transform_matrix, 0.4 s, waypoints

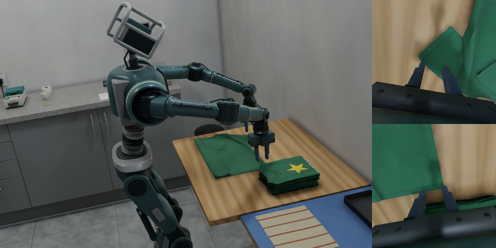R 517 -197 54, 0 -1 -100, 100 0 0, 34. L 582 115 54, 0 0 -100, -100 0 0, 38. Base. Camera -84 -1768 970, 16 91 -39, 97 -22 -11
right matrix: -0.003 1.000 -0.001 0.517 1.000 0.003 -0.005 -0.197 -0.005 -0.001 -1.000 0.054; gripper: 0.034
left matrix: 0.001 -1.000 -0.001 0.582 -1.000 -0.001 0.004 0.115 -0.004 0.001 -1.000 0.054; gripper: 0.038
base: 0.000 0.000 0.000

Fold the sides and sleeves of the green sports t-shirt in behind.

right matrix: -0.003 1.000 0.002 0.516 1.000 0.003 -0.005 -0.196 -0.005 0.002 -1.000 0.016
left matrix: 0.001 -1.000 0.000 0.591 -1.000 -0.001 0.004 0.110 -0.004 0.000 -1.000 0.015
